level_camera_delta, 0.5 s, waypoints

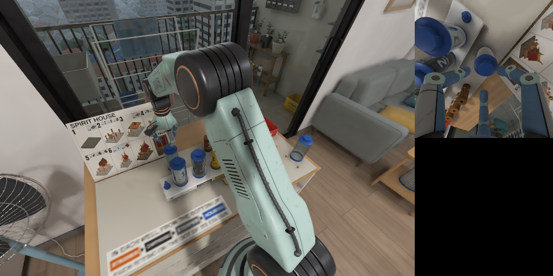R -172 537 523, 0 100 -1, -53 0 85, 56, tips 0 -36 146, 31 17 147, -31 18 147. Base. Camera 749, 0 71 70, 100 0 0

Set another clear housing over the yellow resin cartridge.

R498548503501497500501t500500500i501500500m500500500 B500500500
